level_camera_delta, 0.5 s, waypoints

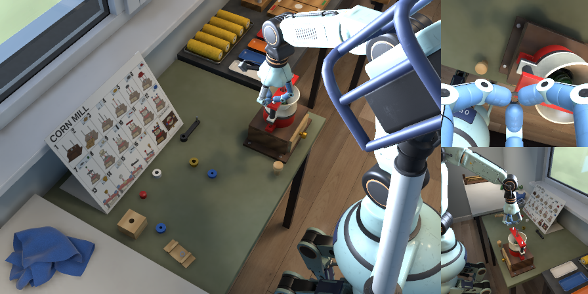R 152 955 938, -2 100 -1, 65 1 76, 9, tips 0 -12 132, 11 6 132, -11 6 132. Base. Camera 1190, 0 78 62, 100 0 0

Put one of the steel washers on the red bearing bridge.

R513505518501500499491t500502499i496498497m504498497 B500500500
